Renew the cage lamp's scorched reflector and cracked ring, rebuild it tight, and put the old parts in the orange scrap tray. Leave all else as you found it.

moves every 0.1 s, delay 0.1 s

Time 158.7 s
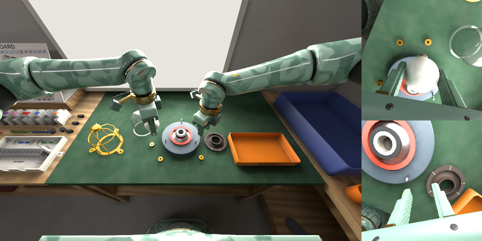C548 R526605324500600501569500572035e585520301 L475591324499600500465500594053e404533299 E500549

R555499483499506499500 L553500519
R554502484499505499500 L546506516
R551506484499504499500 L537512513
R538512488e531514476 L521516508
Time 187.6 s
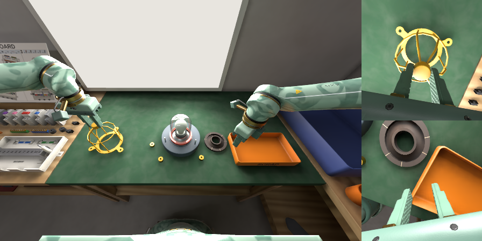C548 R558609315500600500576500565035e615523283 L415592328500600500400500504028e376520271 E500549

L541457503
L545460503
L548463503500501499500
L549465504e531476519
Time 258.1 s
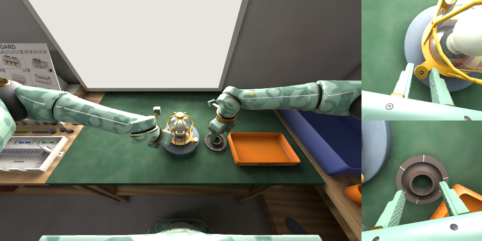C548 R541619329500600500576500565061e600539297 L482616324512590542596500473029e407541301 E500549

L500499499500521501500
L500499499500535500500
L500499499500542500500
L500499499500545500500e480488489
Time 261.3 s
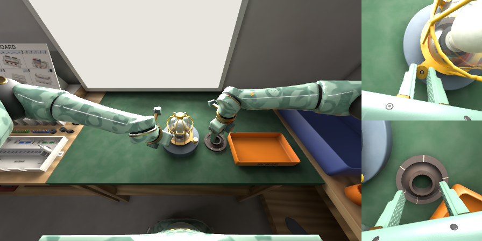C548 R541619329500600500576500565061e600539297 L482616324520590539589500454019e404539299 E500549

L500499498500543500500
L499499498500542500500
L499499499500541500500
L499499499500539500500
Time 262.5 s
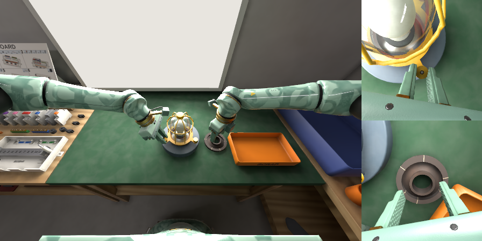C548 R541619329500600500576500565061e600539297 L482616323543590495488500401019e401535297 E500549

L500499500500462500500
L500500499500461500500
L500500500500459500500
L500499501501457500500
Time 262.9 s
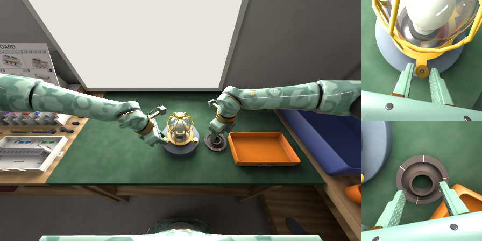C548 R541619329500600500576500565061e600539297 L482616323537590522551500414029e400534297 E500549

L500499501501456500500
L500499501501456500500
L499500501501461500500
L499500500501469500471
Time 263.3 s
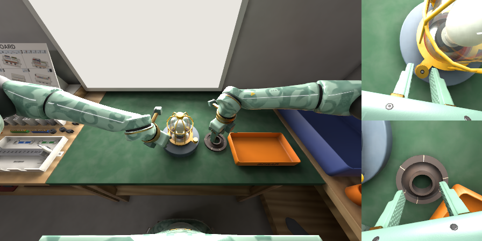C548 R541619329500600500576500565061e600539297 L482616324516590541593500464029e407539301 E500549

L500499499500492500500
L500500499500517500500e489494495
L500500499500534500500
L500500499499542500500
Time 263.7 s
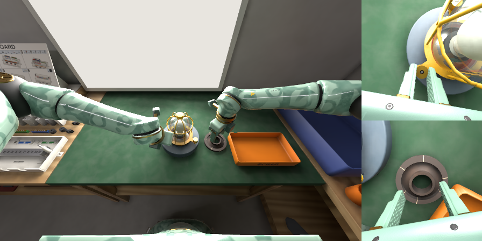C548 R541619329500600500576500565061e600539297 L482616324516590541593500463019e405538300 E500549

L500500499499544500500
L500500498500544500500e488484493
L499500498500542500500
L499499499501539500500
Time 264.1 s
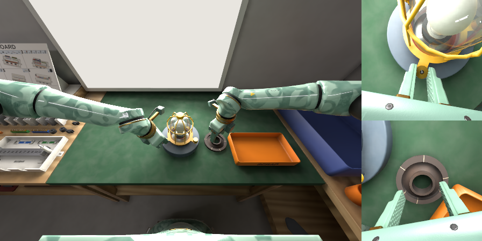C548 R541619328500600500576500565061e600539297 L482616323538590522551499414019e399532296 E500549

L500499499501538500500
L500499499501539500500
L500499499501537500500
L500499499501534500500
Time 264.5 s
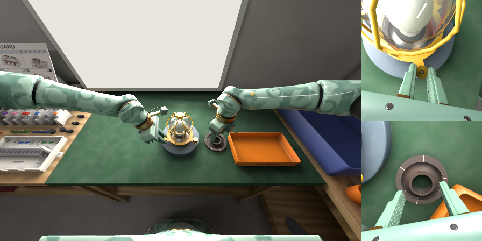C549 R541619328500600500576500565061e600538296 L482616323543590497494499400019e401533297 E500549

L500499500500522500500
L500499500501497500500
L500499500501476500510
L499499500500466500500
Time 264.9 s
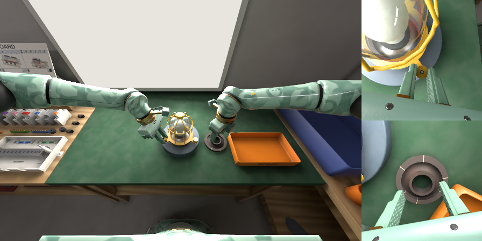C548 R541619328500600500576500565061e600538297 L482616323542590489475500403019e402534298 E500549

L499499501501462500500e493492495
L500500500501463500500
L500500499500462500500
L500499500500459500500
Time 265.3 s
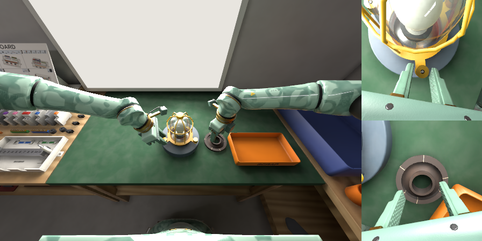C548 R541619329500600500576500565061e600539297 L482616323541590512528500404029e400531296 E500549

L500499501501458500500
L500499501501456500500
L500500501501455500500e522510512
L500500501501459500500
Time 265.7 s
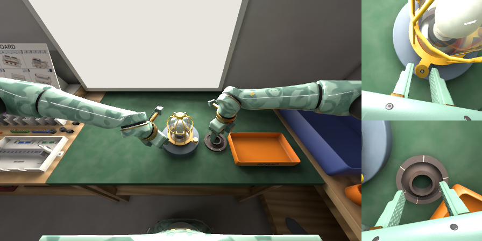C548 R541619329500600500576500565061e600539297 L482616323523590537585500447029e405537300 E500549

L500499500501466500471
L499499500500488500500
L499500500500513500500
L500500500500531500500e480493491
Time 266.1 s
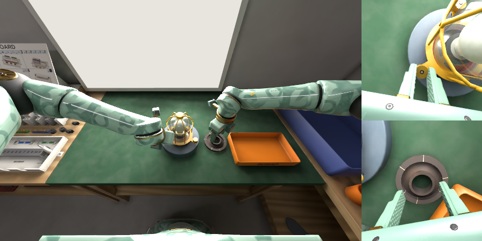C548 R541619329500600500576500565061e600539297 L482616324509590543598500479019e410538302 E500549

L500500499500540500500
L500500499500544500500
L499500499500544500500
L499500499500543500500e496481496
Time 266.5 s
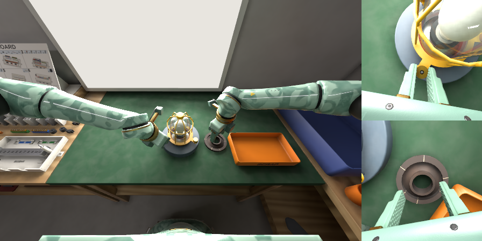C548 R541620329500600500576500565061e600539297 L482616324530590532573500432019e401535298 E500549

L499500499500540500500
L499500499500537501500
L499500500501537501500
L500500500501537500500e500518502
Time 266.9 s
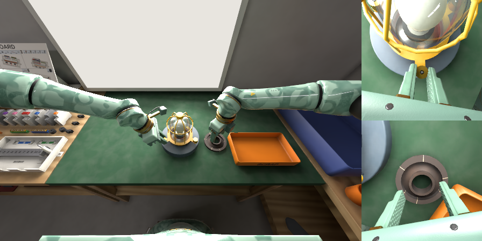C548 R541619328500600500576500565061e600539297 L482616323543590508521499402019e401529297 E500549

L500500500500534500500
L500499500500529499500
L500499500500508499500
L500500500501483500510
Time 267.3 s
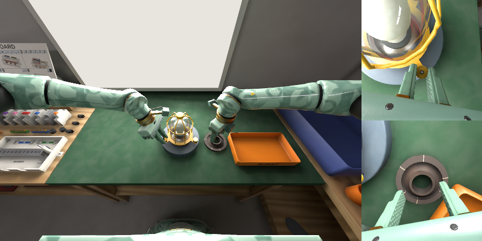C548 R541619328500600500576500565061e600538297 L482616323541590486469499405019e402535298 E500549

L499500501501469500500
L499499501501463499500e489495493
L500499500500462499500
L500499499500462500500
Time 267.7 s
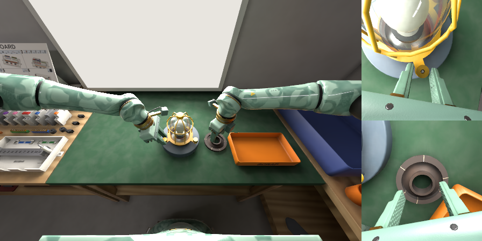C548 R541620329500600500576500565061e600539297 L482617323543590507516500401029e399533296 E500549

L500500500500460500500
L500499501500458500500
L499499501501456500500
L500499501501455500500
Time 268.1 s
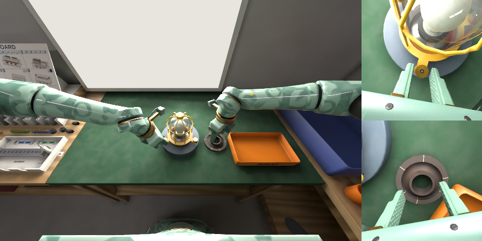C548 R541620329500600500576500565061e600539297 L482617323533590527563500423029e399535297 E500549

L500500501501458500500e525507513
L500500500501463501500
L500499500500473501500
L499499500500486500500
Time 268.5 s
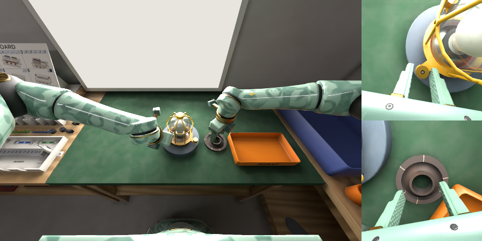C548 R541619329500600500576500565061e600539297 L482616324509590543598500480029e411539302 E500549

L499500500
hold
L500500499
L500500499500505500471
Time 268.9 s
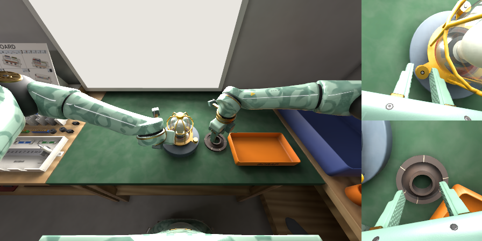C548 R541619329500600500576500565061e600539297 L482616324505590544599500487029e412540302 E500549

L501500499500517500500
L501500499500529500500
L501500499499538500500e476493489
L501500498499542500500
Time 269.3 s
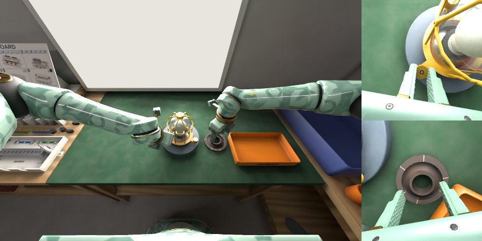C548 R541619329500600500576500565061e600539297 L482616324516590541593500464019e407539300 E500549

L500500498500544500500
L500500498500543500500e491484494
L500500498500541500500
L500500499500538500500
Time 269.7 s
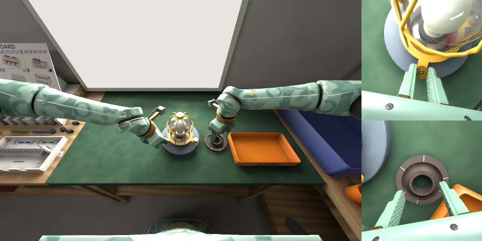C548 R541619329500600500576500565061e600539297 L482616323537590522551500414019e399534296 E500549

L500500499500537500500
L500500499500538500500
L500500499500536500500
L500500499500532500500
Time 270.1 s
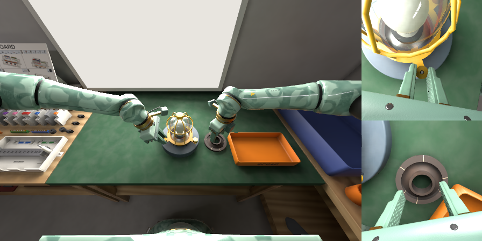C548 R541619329500600500576500565061e600539297 L482616323543590498495500400019e400533297 E500549

L500499499500513500500
L500500500500487500510
L500500500501470500500
L500499500501464500500e493491495
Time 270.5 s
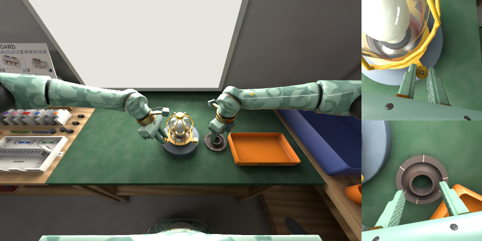C548 R541619329500600500576500565061e600539297 L482617323542590490478500402029e402534298 E500549

L500499500500462500500
L500499500500462500500
L500500499500461500500
L500499500500458500500
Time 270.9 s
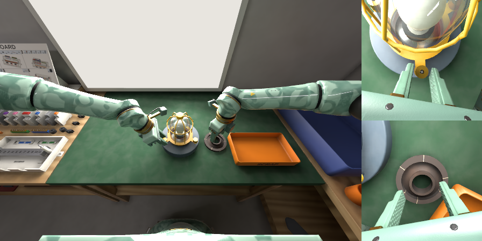C548 R541620329500600500576500565061e600539297 L482617323541590515533500406029e400531296 E500549

L500500501500456500500
L500499502501455500500
L500499501501456500500e523510512
L500499500501462500500
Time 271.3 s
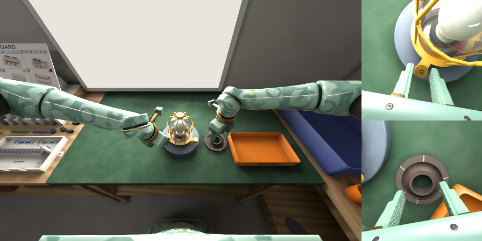C548 R541620329500600500576500565061e600539297 L482617323524590536584500445029e403537299 E500549

L500500500501473500471
L499500500500497501500
L500500499500521501500e487494495
L501500499500536500500
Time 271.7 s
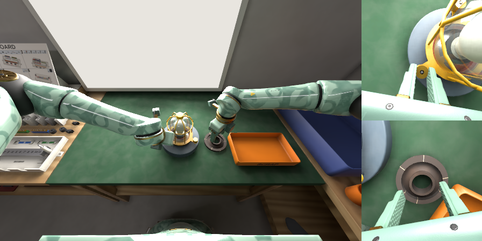C548 R541619329500600500576500565061e600539297 L482616324510590543597500478019e410539302 E500549

L501500499499542500500
L501500499499544500500e482487490
L500500498500543500500
L500500498500540500500
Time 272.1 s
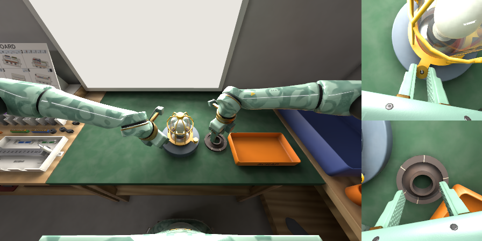C548 R541619329500600500576500565061e601539297 L482616323532590529567500426019e401534297 E500549

L500499499500537500500
L501499499500536500500
L501499499500537500500
L500499499500536499500
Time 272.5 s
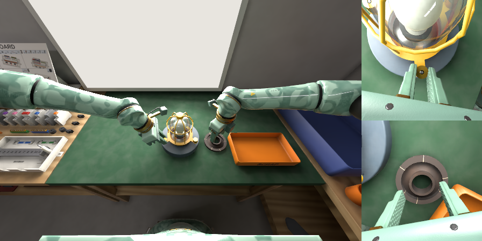C548 R541619328500600500576500565061e600539297 L482616323543590506515499401019e401530297 E500549

L500499499500533499500
L501499500500521500500
L501499500501497500500
L500499500501476500510
